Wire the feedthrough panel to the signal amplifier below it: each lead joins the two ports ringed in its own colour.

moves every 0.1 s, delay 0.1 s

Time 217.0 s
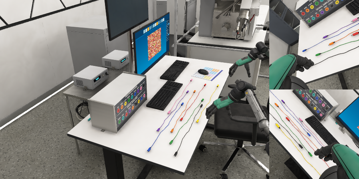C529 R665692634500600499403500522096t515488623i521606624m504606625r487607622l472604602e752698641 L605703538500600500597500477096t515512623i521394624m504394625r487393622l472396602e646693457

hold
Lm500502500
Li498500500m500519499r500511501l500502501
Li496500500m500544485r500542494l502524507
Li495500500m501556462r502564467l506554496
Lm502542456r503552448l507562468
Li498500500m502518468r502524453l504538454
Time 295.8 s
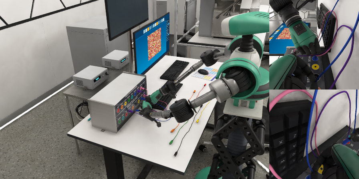C529 R507743651425534557458542420000t518541605i519551608m506545563r490543556l478542551e620671667 L497740615440557557450529419000t518460607i519448608m507455563r490457556l478458551e547673508

R490498507
R489498509i507474477
R488498511
R488499512t505526480 L498501501500500500500
R488500511t505526479
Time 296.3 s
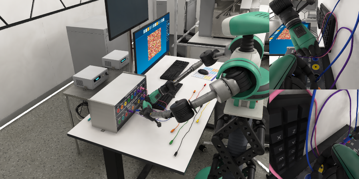C529 R505743652425534557458542420000t518542604i519551606m506545563r490543556l478542551e619671666 L497739615440556557450529419000t518460607i519448608m507455563r490457556l478458551e547673508

R487499511 L498502501
R485499513t505526480
R483499514
R497503501500500500500i506474479
hold
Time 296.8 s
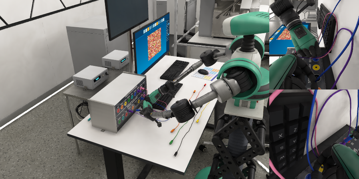C529 R505743652425534556459542419000t518542603i519552606m506545563r490543556l478542551e618671665 L497739615440556557450529419000t518460607i519448608m507455563r490457556l478458551e547673508

hold
hold
hold
Ri507474477
hold
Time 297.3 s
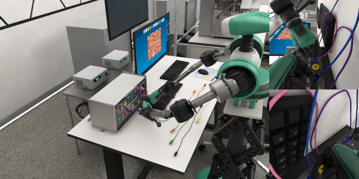C529 R505743651425534556459542419000t518543604i519552606m506545563r490543556l478542551e619671666 L497740615440556557450529419000t518460607i519448608m507455563r490457556l478458551e547673508

R498500501
R502500499
R503501498
R502500498t505525479
Rt504523481i506475479m500501499
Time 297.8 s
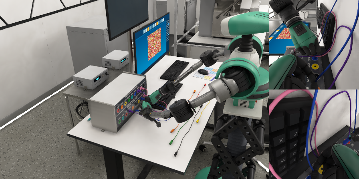C529 R506743651425534556458542419000t518543605i519552607m506545563r490543556l478542551e620671666 L496740615440557557450529419000t518460607i519448608m507455563r490457556l478458551e547673508

Rt505525479i507474477
hold
Rt504521483i505478481m500499502r500500501l500500501
R502500498t502507496i502492493m500497504r500498504l501499503 L501499499
Rt500492502i499507500m500497508r500497508l501498507 L505499497
R503500498t500487501i498512500m500499506r500498505l500498504 L510499495499500499500
R506500496t500486501i498512500m500500505l500499502 L517498492498500498500
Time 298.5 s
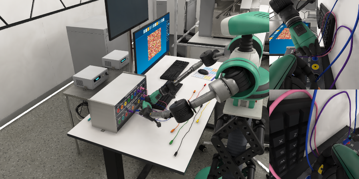C529 R506743651425534556459542419000t517541605i519554608m506543566r490541560l479540554e620671666 L497740615440557557450529419000t518460607i519448608m507455563r490457556l478458551e547673507

R511499495t500490501i499508501r500500502l500500502 L523496489497500498500
R519498492499500500500t500497500i500502500m500500502 L529493487496500498500
R527497488497500500500t500501500i500499500m500501503r500500502 L534490486495500497500
R534494485493500501500m500501503r500500502l500500502 L538486487495500497500
R541491483490500502500t500502500 L538481489495500498500
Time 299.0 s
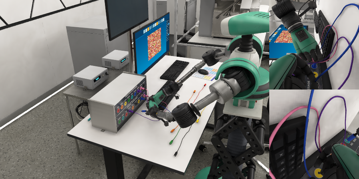C529 R514743647425536555459540418010t517529606i518564607m506543572r490540564l478539558e626672670 L510737609443562553451526417000t518460607i519448608m507455563r490457556l478458551e549671495

R545488483487500502500 L533474496496499499500
R545483484486500502500 L526467503496498501500
R540475490484500502500 L516463511497498502500
R534466498483499502500 L506461518497498503500
R523459508483499502500 L493468526498498504500
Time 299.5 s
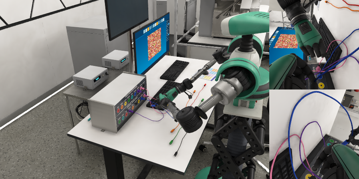C529 R536735638424545546458519411008t517530606i518564608m506543574r490540566l478539560e647672678 L525723607441566547453519414000t518460607i519448608m507455563r490457556l478458551e552669485

R511456517483499502500 L483479530499498506500
R496462527483498502500 L474493530500497507500
R483472534483498502500 L470503528500497507500
R473488536484498502500 L469509524500498507500
R468503533486498501500 L471510520501498507500
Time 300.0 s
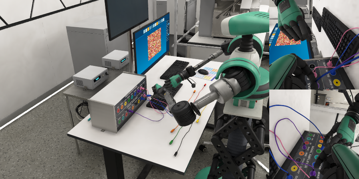C529 R539716648421554529460490409008t518530606i518564608m506543574r490540566l478539560e659659684 L516715621433561543456513411000t518460607i519448608m507455563r490457556l478458551e547669498

R469510526489498501500 L476510515501498506500
R473511519492498501500 L480510511501499505500
R479510513494499501500 L485507508501499504500
R484507509 L489506505
R490504506499500500500 L494503503
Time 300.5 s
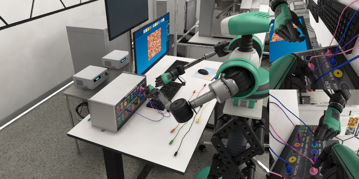C529 R525720660419556515464472411008t517530606i518564608m506543574r490540566l478539560e647662682 L503719630426553542457510410000t518460607i519448608m507455563r490457556l478458551e548673509

L497501501
hold
hold
hold
hold
